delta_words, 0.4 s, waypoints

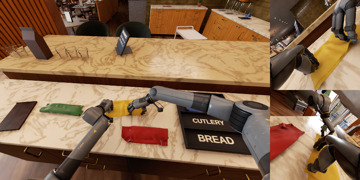R 11 621 391, -16 99 -1, -99 -16 -2, 58, tips 17 10 123, 27 85 125, 6 85 125, -16 84 122. L -167 627 423, 4 97 25, -18 26 -95, 0, tips 16 -44 122, 24 -51 125, 6 -49 124, -13 -48 121. Base. Head 6 46. Camera 643, 0 72 70, 100 0 0

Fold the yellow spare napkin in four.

R right 7 down 2 away 5 tipaway 0 open 3t499497500i500501500m500500500r500500500 L down 1 away 1 tipaway 0t505478489i499516493m500506496r500500500 B500500500
